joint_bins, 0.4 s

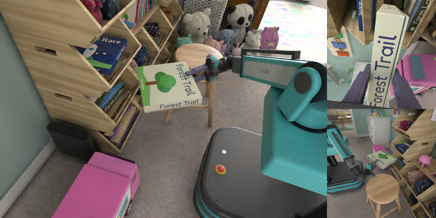R joints 60 60 73 77 -105 -30, 477 -243 492, 65 75 -6, -8 -1 -100, 42. Torso joints 288. Camera 349 596 1157, 18 -66 -73, -94 -34 7

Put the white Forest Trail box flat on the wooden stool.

134 127 128 129 123 126 75 128
